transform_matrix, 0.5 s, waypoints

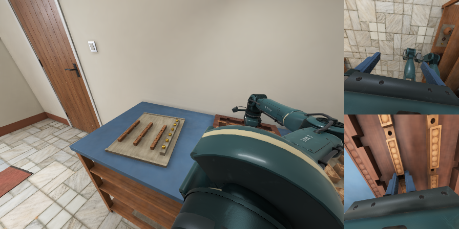R 19 -755 31, -1 1 -100, 16 -99 -1, 18. L 300 280 148, 1 1 -100, 0 -100 -1, 110. Base. Head -57 30. Camera 78 -76 471, 47 -73 -50, -84 -54 0
right matrix: 0.987 0.158 -0.010 0.019 0.158 -0.987 0.006 -0.755 -0.009 -0.007 -1.000 0.031; gripper: 0.018
left matrix: 1.000 0.000 0.009 0.300 0.000 -1.000 0.006 0.280 0.009 -0.006 -1.000 0.148; gripper: 0.110
base: 0.000 0.000 0.000
head: -0.999 0.522

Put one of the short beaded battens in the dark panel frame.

right matrix: 0.987 0.158 -0.003 0.019 0.158 -0.987 0.011 -0.755 -0.001 -0.011 -1.000 0.036; gripper: 0.033
head: -0.996 0.520
